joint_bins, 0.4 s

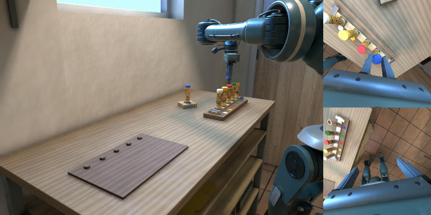R joints 116 35 -85 102 -65 103 -108, 399 -121 377, 0 0 -100, 0 -100 0, 110. L joints 88 30 -91 72 -90 88 -57, 564 179 166, 0 -1 -100, 99 -17 0, 26. Torso joints 476. Base. Camera -690 648 392, 95 -9 -29, -10 -100 0

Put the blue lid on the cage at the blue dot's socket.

128 128 128 128 128 128 128 255 125 76 128 59 127 125 109 56 128 128 128 128
